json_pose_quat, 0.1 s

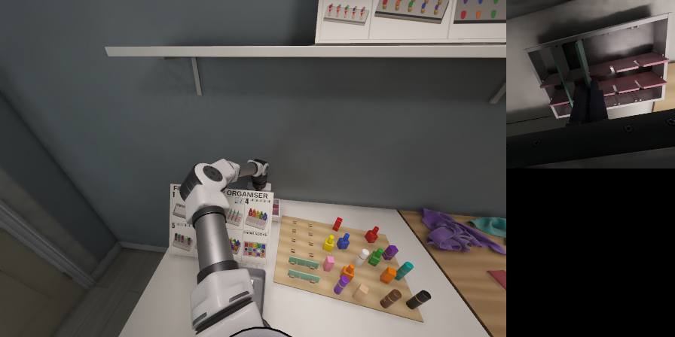R 868 42 69, 0 0 -100, -2 -100 0, 2. Base. Camera 258 9 711, 82 8 -57, 10 -99 0
{"arm": {"position": [0.868, 0.042, 0.069], "rotation": [0.001, 1.000, -0.010, 0.002], "gripper": 0.002}, "base": [0.000, 0.000, 0.000]}

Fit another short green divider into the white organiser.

{"arm": {"position": [0.868, 0.042, 0.067], "rotation": [0.001, 1.000, -0.009, 0.002], "gripper": 0.000}}
